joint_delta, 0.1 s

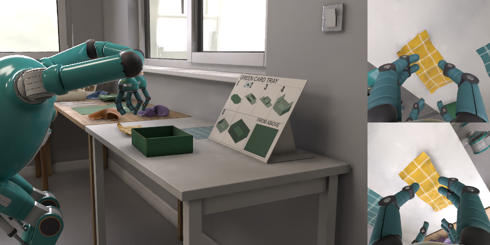R joints 129 52 -74 105 102 -93 -61, 476 -40 102, 0 1 -100, -81 59 0, 37, tips 0 -28 145, 12 27 147, -12 27 146. L joints 143 55 -98 92 -68 81 27, 548 81 100, 0 0 -100, 81 -59 0, 38, tips 0 28 146, 12 -27 147, -12 -27 147. Torso joints 272. Base. Camera 26 -1835 365, 36 92 -17, 93 -37 -1

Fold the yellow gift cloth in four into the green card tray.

R498491497508494514583501t500500500i500500500m500500500 L488486510487491497435501t500500500i500499500m500500500 B500500500
